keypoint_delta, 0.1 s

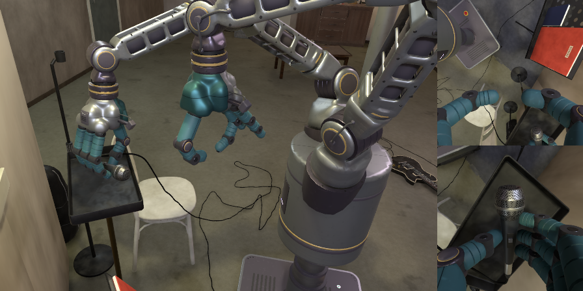R -345 629 909, -8 99 -10, -52 -13 -84, 25, tips 0 -29 231, 37 26 234, 0 24 234, -37 21 234. L -3 480 752, 4 100 -1, -70 2 -71, 40, tips 0 35 208, 37 -164 207, 0 -33 210, -37 -164 206. Camera 1794, 2 51 86, 100 -4 0

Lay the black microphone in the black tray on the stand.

R500500499492499489507503514t500522492i500487496m500486494r500490497 L500500500t500500500i500500500m500500500r500500500
